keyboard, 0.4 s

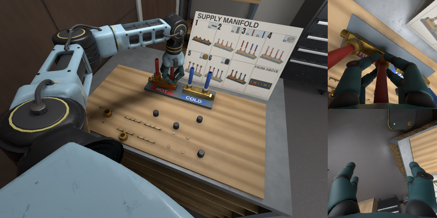R 503 202 -12, 0 100 0, -72 0 69, 112, tips 19 -66 131, 19 66 131, -19 66 131, -19 -66 131. L 35 475 530, 0 100 -1, 98 1 19, 6, tips 19 10 130, 19 -12 131, -19 -9 130, -19 8 131. Base. Head 44 53. Camera 562, 0 80 60, 100 0 0

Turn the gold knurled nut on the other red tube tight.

L> e44 x6
